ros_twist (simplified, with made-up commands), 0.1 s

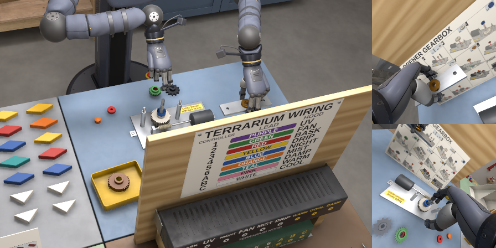R 531 -88 164, 2 0 -100, 100 -8 2, 55, tips 15 12 125, 24 82 126, 6 82 125, -10 40 66, -22 39 59. L 769 102 222, 2 0 -100, -100 7 -2, 39, tips 16 -19 124, 24 -72 126, 7 -73 125, -10 -43 56, -22 -42 51. Camera 1674 -745 1571, -52 36 -78, 43 89 13

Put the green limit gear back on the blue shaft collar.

right_twist: {linear: {x: -0.147, y: 0.046, z: -0.172}, angular: {x: 0.01, y: -0.05, z: 0.08}}
right_gripper: {position: 0.055}
right_thumb: {thumb_x: 0.000, thumb_y: 0.000, thumb_z: 0.000}
right_index: {index_x: 0.000, index_y: 0.000, index_z: 0.000}
right_middle: {middle_x: 0.000, middle_y: 0.000, middle_z: 0.000}
right_ring: {ring_x: 0.000, ring_y: 0.000, ring_z: 0.000}
right_little: {little_x: 0.000, little_y: 0.000, little_z: 0.000}
left_twist: {linear: {x: 0.000, y: 0.000, z: 0.000}, angular: {x: 0.00, y: 0.00, z: 0.00}}
left_gripper: {position: 0.024}
left_thumb: {thumb_x: 0.000, thumb_y: 0.000, thumb_z: 0.000}
left_index: {index_x: 0.000, index_y: 0.000, index_z: 0.000}
left_middle: {middle_x: 0.000, middle_y: 0.000, middle_z: 0.000}
left_ring: {ring_x: 0.000, ring_y: 0.000, ring_z: 0.000}
left_little: {little_x: 0.000, little_y: 0.000, little_z: 0.000}
